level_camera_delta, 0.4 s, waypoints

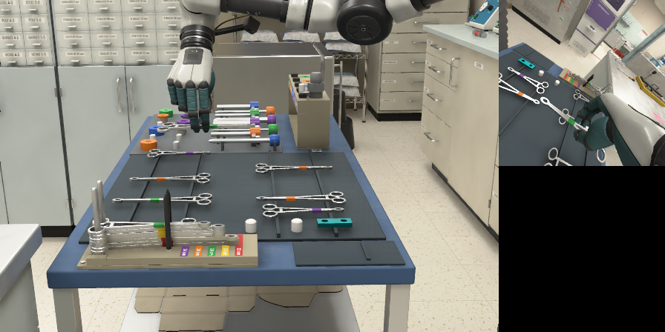R -91 283 1137, 1 100 0, -11 0 -99, 7, tips 14 35 124, 24 56 125, 7 57 126, -10 43 56, -22 42 51. Base. Camera 426, 0 31 95, 100 1 0

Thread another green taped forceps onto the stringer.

R497502501500500500493t500516494i499494498m499491496r500500500l501500500 B500479600
